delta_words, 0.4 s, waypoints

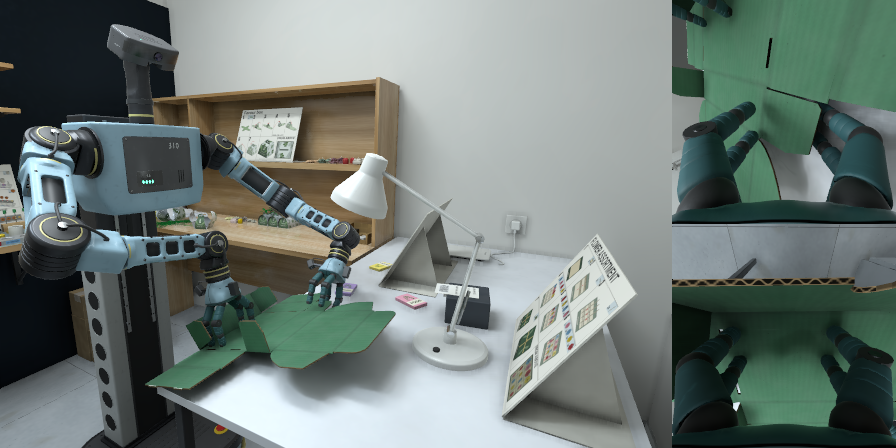R -253 450 831, 24 96 -13, 47 0 88, 89, tips 18 -53 131, 19 52 131, -19 51 131, -19 -52 131. L -37 426 929, -31 75 -59, 35 67 66, 59, tips 19 38 131, 19 -37 131, -19 -38 131, -19 38 131. Base. Camera 1212, 0 21 98, 100 -1 0

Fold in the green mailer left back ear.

R right 3 down 11 near 3 tipaway 5 tipleft 10 close 1t500501500i500500501m500501500r500501500 L left 4 near 8 tipaway 0 open 1t500500500i500500500m500500500r500500500 B500500500
